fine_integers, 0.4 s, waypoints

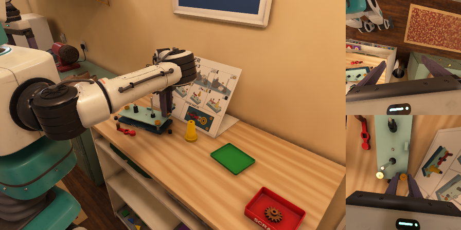R 566 -184 901, 0 0 -100, 100 -9 0, 31. L 363 369 1133, 0 0 -100, 0 100 0, 128. Base. Camera -193 -625 1454, 74 40 -54, 46 -89 -3
56573,-18387,90141,23229,21130,41,3051,36257,36908,113310,-21,31410,-1,12800,0,0,0

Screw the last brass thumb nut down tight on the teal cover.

56571,-18377,90220,11176,29388,-59,3051,36169,36978,113339,-21,31408,-2,12800,-32,8,-3
